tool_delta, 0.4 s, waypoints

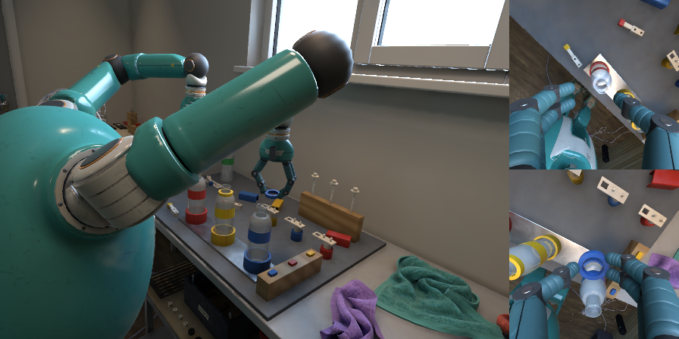R 76 301 765, 3 100 5, 95 -2 -31, 33, tips 0 -28 145, 12 22 146, -12 22 146. L -174 231 941, -1 100 1, 100 1 -9, 50, tips 0 34 145, 12 -33 147, -12 -33 146. Base. Camera 510, 2 31 95, 100 -8 0

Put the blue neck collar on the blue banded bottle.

R426498476500515500485t500513497i500492498m500491497 L586524564500500473501t500501500i500499500m500499500 B500500500
